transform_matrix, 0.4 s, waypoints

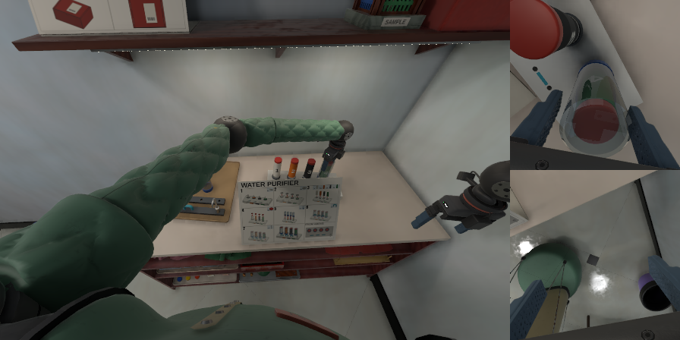R 438 -500 316, 0 0 -100, 0 -100 0, 110. L 824 -290 154, 0 0 -100, 75 -66 0, 69. Base. Head 7 47. Camera 142 0 818, 67 9 -74, 12 -99 -1
right matrix: 1.000 0.000 -0.002 0.438 0.000 -1.000 0.001 -0.500 -0.002 -0.001 -1.000 0.316; gripper: 0.110
left matrix: 0.656 0.755 -0.003 0.824 0.755 -0.656 0.003 -0.290 0.000 -0.005 -1.000 0.154; gripper: 0.069
base: 0.000 0.000 0.000
head: 0.119 0.821

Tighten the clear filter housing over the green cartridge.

right matrix: 1.000 0.000 -0.001 0.438 0.000 -1.000 0.000 -0.500 -0.001 0.000 -1.000 0.316
left matrix: 0.257 0.966 -0.001 0.824 0.966 -0.257 0.001 -0.291 0.000 -0.001 -1.000 0.153
